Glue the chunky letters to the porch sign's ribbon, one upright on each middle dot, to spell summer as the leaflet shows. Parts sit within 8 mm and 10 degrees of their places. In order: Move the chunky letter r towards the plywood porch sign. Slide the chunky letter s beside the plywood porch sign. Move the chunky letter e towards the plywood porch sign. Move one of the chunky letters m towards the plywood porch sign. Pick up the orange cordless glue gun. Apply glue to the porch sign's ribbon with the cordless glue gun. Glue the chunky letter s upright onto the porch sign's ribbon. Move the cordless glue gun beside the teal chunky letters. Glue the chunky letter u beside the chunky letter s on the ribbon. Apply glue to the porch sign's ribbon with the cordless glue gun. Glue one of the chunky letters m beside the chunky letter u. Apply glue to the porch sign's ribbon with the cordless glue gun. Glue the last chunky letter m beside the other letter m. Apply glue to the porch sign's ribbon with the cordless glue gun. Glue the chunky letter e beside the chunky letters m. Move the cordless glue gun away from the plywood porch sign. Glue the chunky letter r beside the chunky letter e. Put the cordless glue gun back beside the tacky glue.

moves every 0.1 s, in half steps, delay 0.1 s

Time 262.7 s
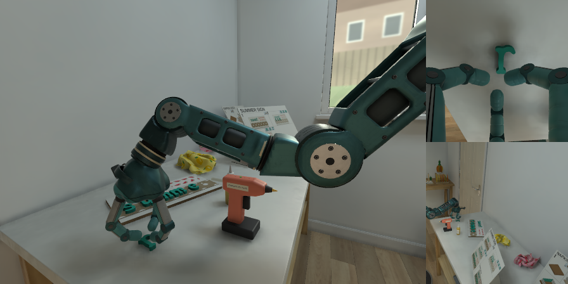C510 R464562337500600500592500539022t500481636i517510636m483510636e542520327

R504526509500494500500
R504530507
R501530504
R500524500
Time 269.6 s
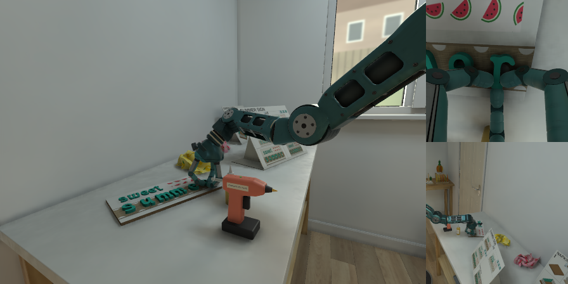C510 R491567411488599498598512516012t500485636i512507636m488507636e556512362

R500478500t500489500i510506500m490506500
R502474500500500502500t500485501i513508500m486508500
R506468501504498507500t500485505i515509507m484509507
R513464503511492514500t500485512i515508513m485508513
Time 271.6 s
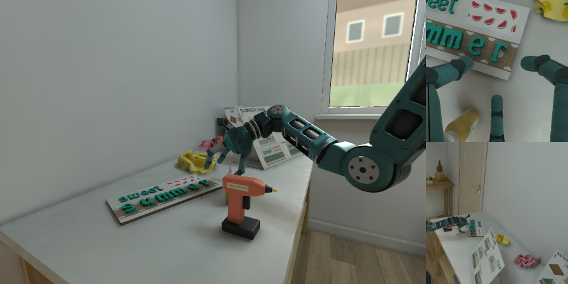C510 R502549407446579529580536548072t500456653i539522652m462522653e578531343

R500452500e500456500
R500446500e498456502
R500448500e498458502
R500458500e500458500
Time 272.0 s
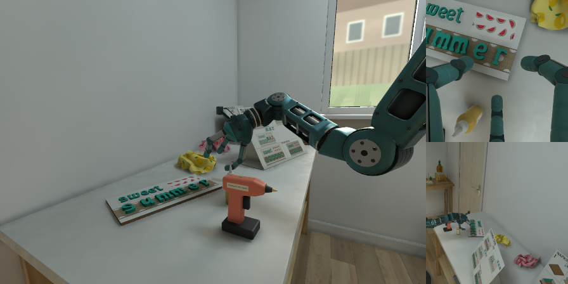C510 R502540407446579530580536548072t500456653i539522652m462522653e578522344

R500460500e500458498
R500458500e500458498
R500456500e500458500
R500460500e500458500
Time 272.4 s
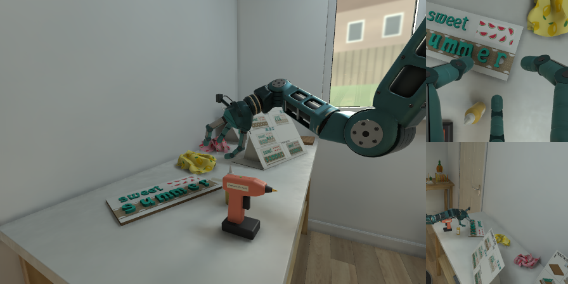C510 R502529407446579530580536548072t500456653i539522652m462522653e578511344

R500458500e500458500
R500458500e500458500
R500456500e500458500
R500458500e500458500
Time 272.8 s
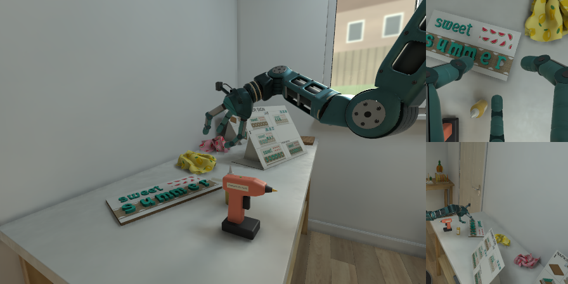C510 R502520407446579529580536548072t500456653i539522652m462522653e578502344

R500458500e500458498
R500460500e500458498
R500458500e500458500
R500460500e500458500
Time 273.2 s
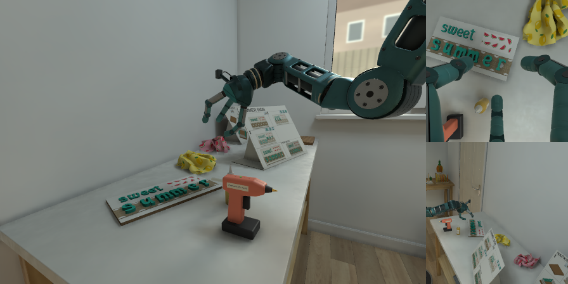C510 R502511407446579530580536548072t500456653i539522652m462522653e578493344

R500460500e500458498
R500466500e502458498
R500476500e501466496
R500488500e502482498
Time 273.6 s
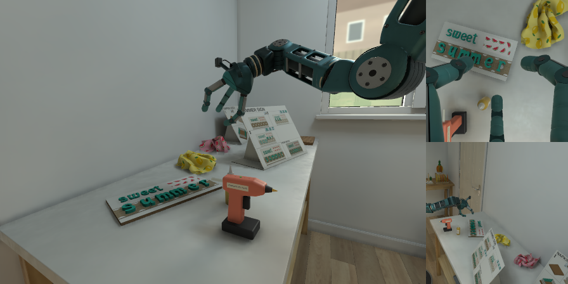C510 R502504407446579529580536548072t500456653i539522652m462522653e578486344

hold
hold
R500498500
hold
hold
